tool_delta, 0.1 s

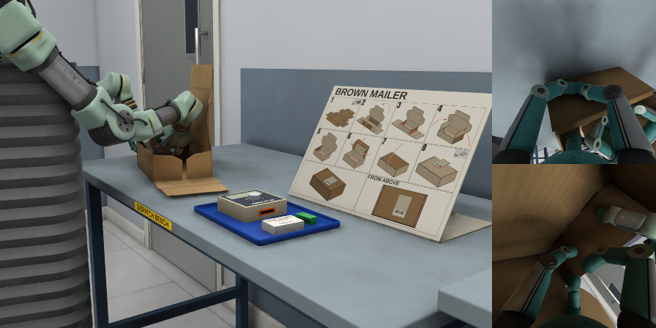R -236 274 1594, -28 62 73, -40 -77 50, 11, tips 0 -2 148, 17 9 108, -16 10 108. L -308 288 1591, 41 91 -5, 60 -23 77, 4, tips 0 9 143, 6 1 140, -13 -8 144. Base. Camera 1125, 0 20 98, 100 0 0

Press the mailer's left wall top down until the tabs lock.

R501507489498500498499t500503499i499500501m499500500 L501500502500500500501t500485490i481506488m521513485 B500500500
